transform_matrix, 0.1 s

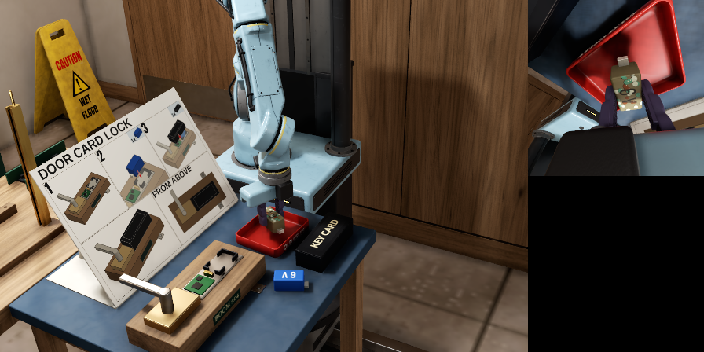R 406 256 827, 0 0 -100, 90 -43 0, 30. Camera 1418 889 1626, -72 -47 -51, -51 86 -6
matrix: 0.429 0.903 0.002 0.406 0.903 -0.429 -0.002 0.256 0.000 0.003 -1.000 0.827; gripper: 0.030

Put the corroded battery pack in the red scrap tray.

matrix: 0.430 0.903 0.003 0.405 0.903 -0.430 -0.002 0.256 0.000 0.004 -1.000 0.811; gripper: 0.000
